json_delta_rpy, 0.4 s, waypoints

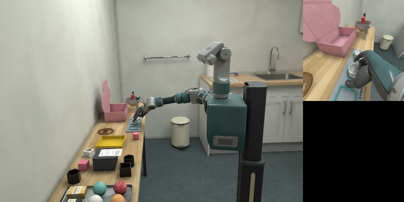R 649 -563 877, 61 14 -78, 23 -97 1, 47, tips 15 4 124, 15 90 125, 6 43 69, -10 42 60, -22 40 54. Base. Camera 109 1133 1501, 22 -94 -27, -97 -22 -4

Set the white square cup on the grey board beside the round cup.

{"arm": {"position": {"x": 42.1, "y": 157.4, "z": 23.3}, "rotation": {"roll": -1.1, "pitch": 3.7, "yaw": 20.8}, "grip": 0.51, "thumb": {"thumb_x": 0.1, "thumb_y": -0.8, "thumb_z": 0.0}, "index": {"index_x": -0.5, "index_y": 1.1, "index_z": 0.2}, "middle": {"middle_x": 0.0, "middle_y": 0.5, "middle_z": 5.0}, "ring": {"ring_x": 0.1, "ring_y": -1.3, "ring_z": 5.2}, "little": {"little_x": 0.9, "little_y": -0.7, "little_z": 5.3}}, "base": {"forward": 0.1, "left": 0.0, "turn_left": 0.0}}
